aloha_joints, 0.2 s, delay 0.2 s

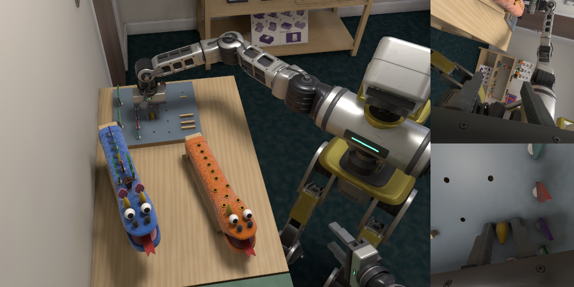R joints 95 104 -107 66 -86 78 -87, 209 -704 36, 0 0 -100, 75 -66 0, 27. L joints 68 53 -71 109 146 -68 13, 328 57 203, -44 -84 -31, -15 -27 95, 56. Torso joints 358. Base. Camera 887 134 1107, -51 -41 -76, -63 78 1
[1.184, 0.930, -1.237, 1.900, 2.554, -1.184, 0.228, 0.51, 1.664, 1.811, -1.874, 1.154, -1.500, 1.369, -1.517, 0.25, 0.358, 0.000, 0.000, 0.000]

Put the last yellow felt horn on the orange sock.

[1.184, 0.930, -1.237, 1.901, 2.554, -1.184, 0.228, 0.51, 1.661, 1.810, -1.873, 1.158, -1.506, 1.369, -1.503, 0.25, 0.358, 0.000, 0.000, 0.000]
